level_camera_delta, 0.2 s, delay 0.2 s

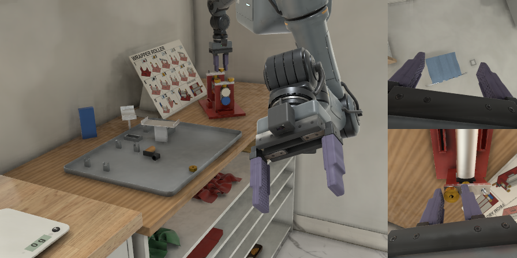R 104 486 2051, 0 100 0, -95 0 -32, 33. L 120 291 524, -11 54 -84, 81 -44 -39, 94. Base. Camera 1499, -1 35 94, 100 4 0

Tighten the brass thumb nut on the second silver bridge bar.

R500500500500403500500 L500500500 B500500500
